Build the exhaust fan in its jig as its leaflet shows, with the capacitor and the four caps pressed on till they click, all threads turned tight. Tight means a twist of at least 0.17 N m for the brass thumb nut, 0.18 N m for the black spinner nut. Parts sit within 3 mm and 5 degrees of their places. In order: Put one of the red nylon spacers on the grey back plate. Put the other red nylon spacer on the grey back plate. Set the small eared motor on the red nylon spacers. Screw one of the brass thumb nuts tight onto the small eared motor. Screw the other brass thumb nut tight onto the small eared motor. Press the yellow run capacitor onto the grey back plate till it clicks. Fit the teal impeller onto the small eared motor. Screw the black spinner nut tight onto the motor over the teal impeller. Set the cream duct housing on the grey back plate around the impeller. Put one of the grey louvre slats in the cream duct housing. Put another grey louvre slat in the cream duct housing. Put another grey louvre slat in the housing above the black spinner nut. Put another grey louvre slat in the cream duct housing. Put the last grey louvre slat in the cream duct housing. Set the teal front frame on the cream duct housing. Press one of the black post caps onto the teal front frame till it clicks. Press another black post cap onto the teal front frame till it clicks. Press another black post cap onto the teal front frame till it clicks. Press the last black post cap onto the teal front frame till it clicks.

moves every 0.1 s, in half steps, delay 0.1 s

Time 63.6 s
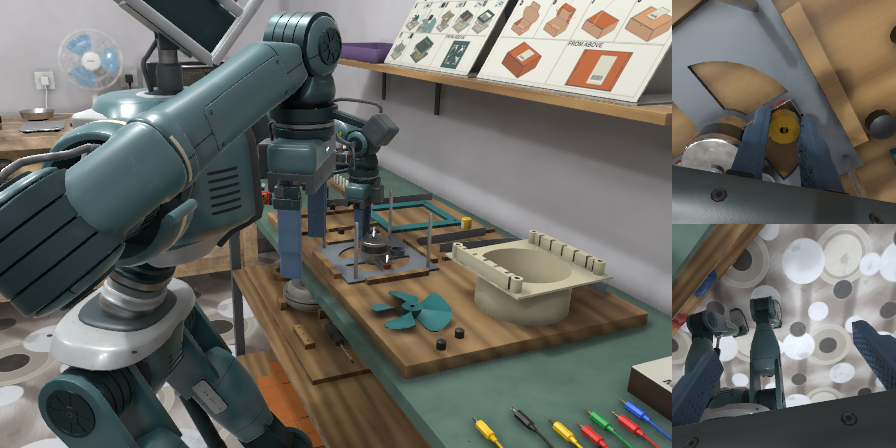C519 R492563401500600500482500402110e449539348 L515621572500600500540500592024e456541612

L500502500500406500509
L500502500500386500500
L500500500500386500500
L500500500500386500500
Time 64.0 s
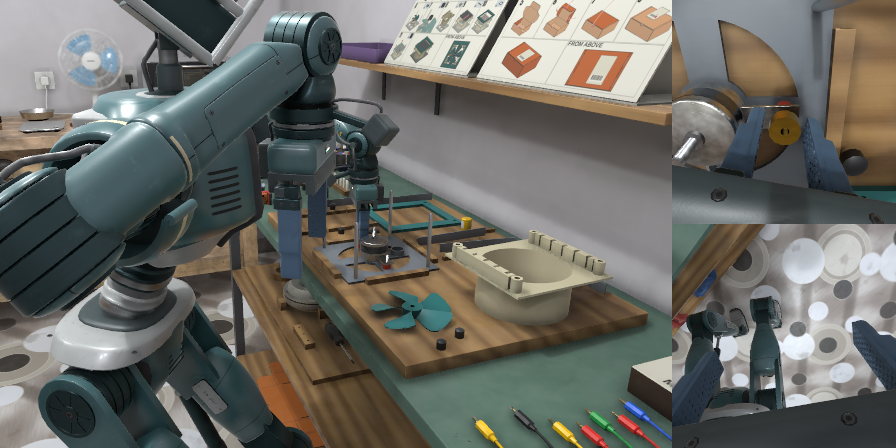C519 R492563401500600500482500402110e449540348 L515621572500600499478501598033e456540612

L500500500500386500500
L500500500500386500500
L500500500500386500500e499506502
L500500500500386500500
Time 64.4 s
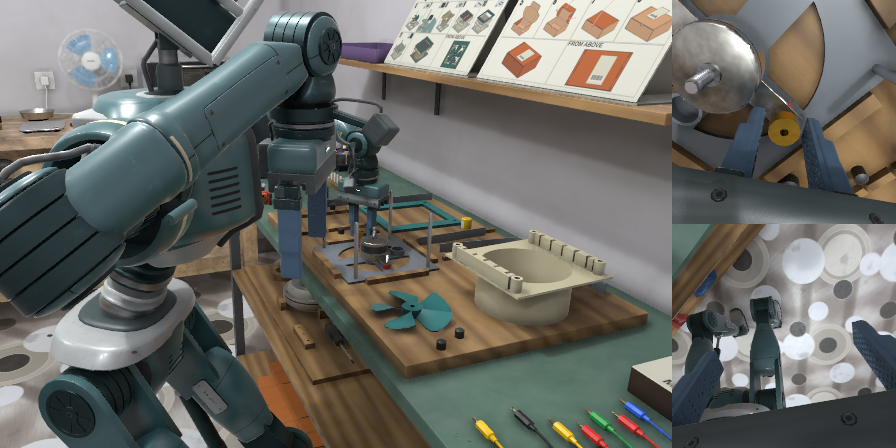C519 R492563401500600500482500402110e449539348 L515621572499600500413500550033e457540612

L502500501501386498500
L499500502501386498500
L500498500500386500500
L500498500498386499500
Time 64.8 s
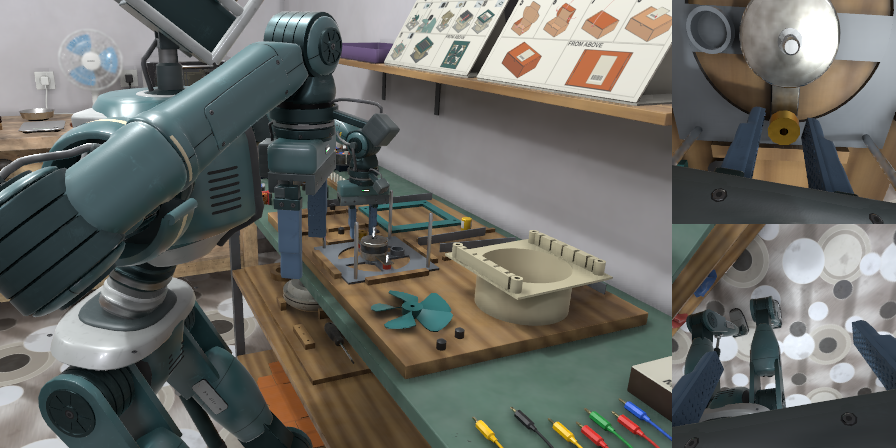C519 R492563401500600500482500402110e449539348 L515621572500600500404500470033e456541612

L500500500500386500500
L500500500500386500500
L500500500500386500500e500506500
L500500500501386498500
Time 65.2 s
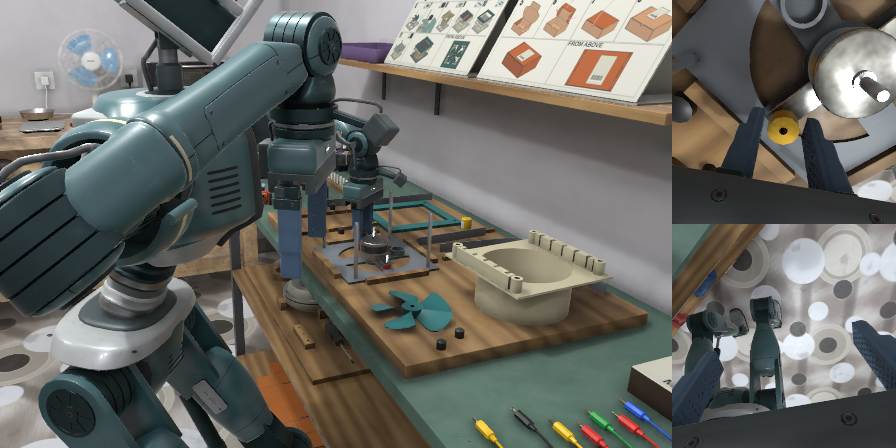C519 R492563401500600500482500402110e449539348 L515621572499600500457499410033e457540612

L500500500501386498500
L500500500500386500500
L500500500498386499500
L500500500500386500500
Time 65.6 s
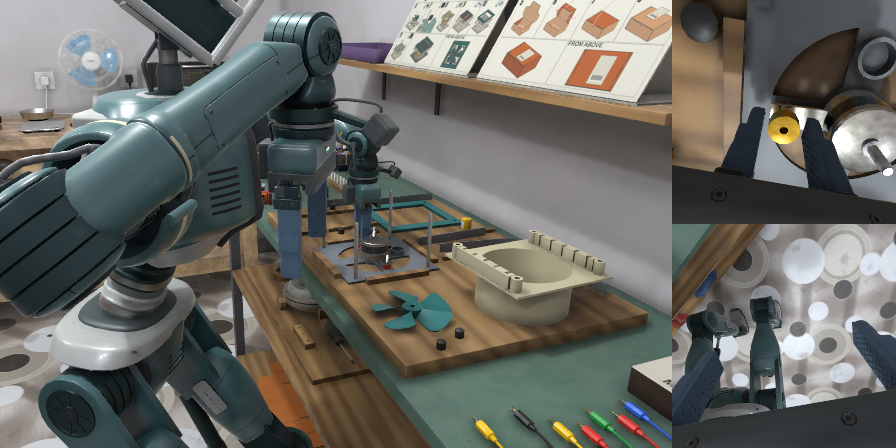C519 R492563401500600500482500402110e449540348 L515621572499600500538500407033e456541612

L500500500500386500500e499506502
L500500500500386500500
L500500500501386498500
L500500500501386498500
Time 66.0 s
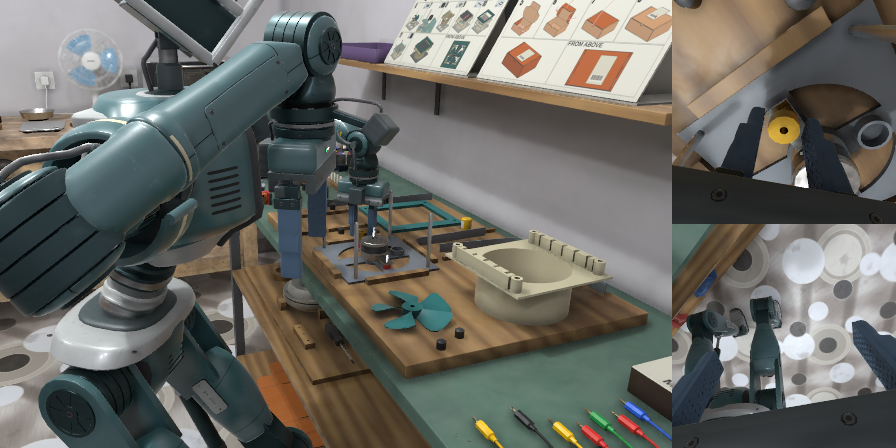C519 R492563401500600500482500402110e449539348 L515621572499600500594500465033e456541612

L500500500500386500500
L500500500500386500500
L500500500500394500500
L500500500500432500500
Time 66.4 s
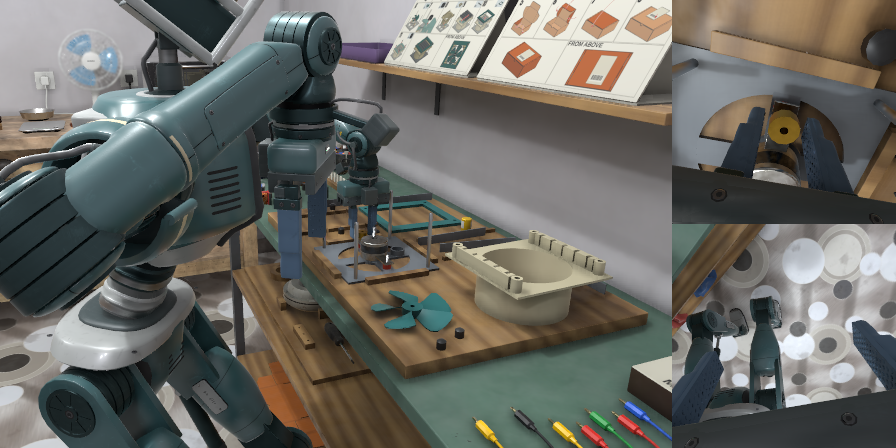C519 R492563401500600500482500402110e449539348 L515621572499600500589500545033e456541612

hold
L500500500500496500500
hold
hold
L500500500500514500467
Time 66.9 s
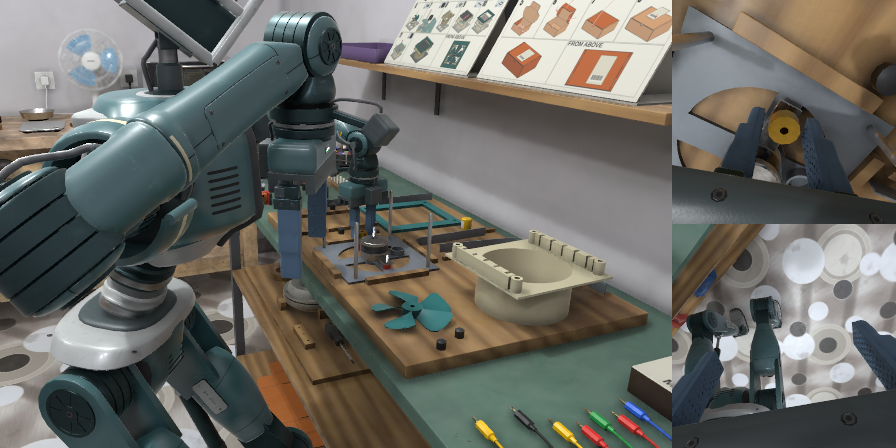C519 R492563401500600500482500402110e449539348 L515621572499600500578501562033e456541612

L500500500500532500500
L500500500500564500500e496504502
L500500500500594500500
L500500500500608500500
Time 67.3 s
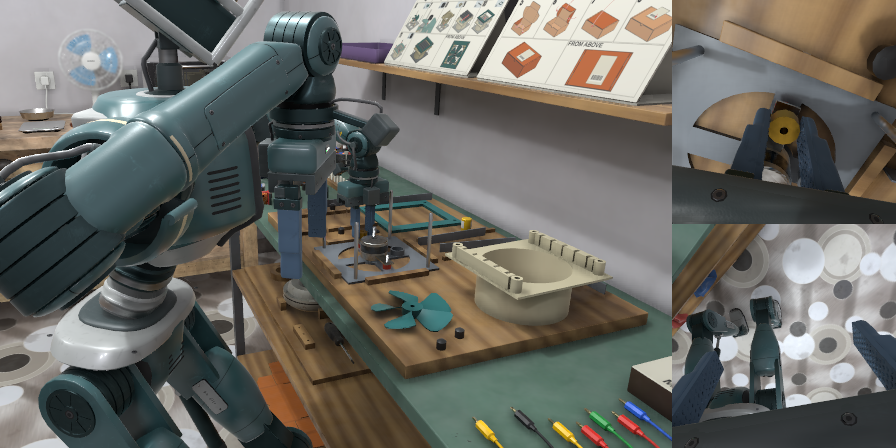C519 R492563401500600500482500402110e449539348 L515621572499600500591501541024e456541612

L500500500500610500500
L500500500500612500500
L500500500499612502500
L500500500500612503500
